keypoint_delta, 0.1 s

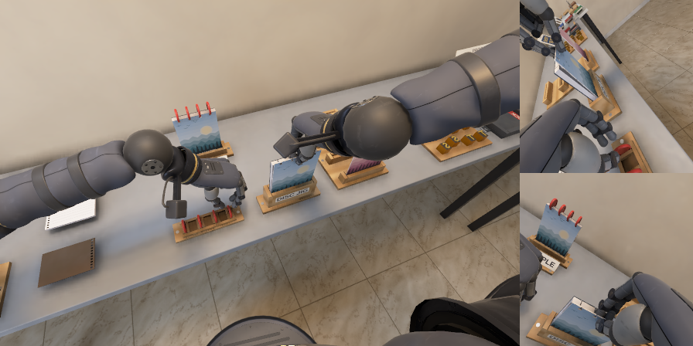R 78 382 330, -7 99 9, -27 -11 96, 0, tips 15 40 125, 24 53 126, 6 55 125, -10 42 56, -22 42 51. L -73 491 288, 0 100 0, -93 0 -36, 13, tips 15 -32 125, 24 -60 125, 6 -60 125, -10 -40 66, -21 -40 59. Base. Camera 555, 0 80 60, 100 0 0

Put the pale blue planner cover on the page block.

R500500500501501496499500505t500497500i500502500m500502500r499500500l501499501 L500505499504499502496499499t500500500i500500501m500500500r500500501l500500500 B500500500
